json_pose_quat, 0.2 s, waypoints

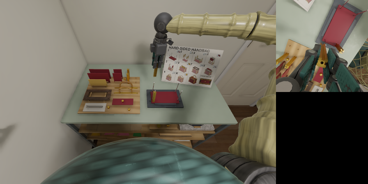R 676 -228 294, 1 0 -100, -100 2 -1, 17. Base. Head -10 51. Camera 125 -14 731, 62 -11 -78, -17 -99 0
{"arm": {"position": [0.676, -0.228, 0.294], "rotation": [0.005, -0.698, 0.716, -0.002], "gripper": 0.017}, "base": [0.000, 0.000, 0.000], "head": [-0.173, 0.889]}

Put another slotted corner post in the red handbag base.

{"arm": {"position": [0.658, -0.237, 0.268], "rotation": [0.002, -0.648, 0.761, -0.001], "gripper": 0.000}, "head": [-0.168, 0.888]}
